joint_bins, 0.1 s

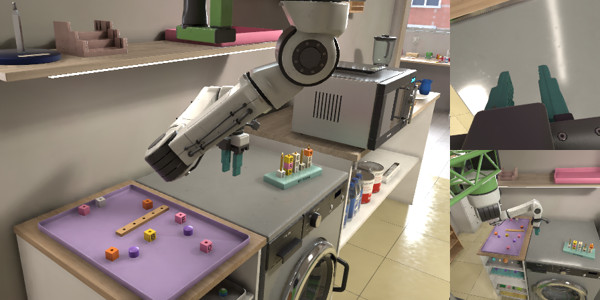R joints -39 48 89 114 -51 -106 -158, 653 -170 128, 1 -1 -100, 100 -1 1, 33. Torso joints 580. Base. Camera -83 704 624, 62 -70 -35, -74 -67 3

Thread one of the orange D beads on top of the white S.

111 131 135 132 127 132 134 91 128 128 128 128
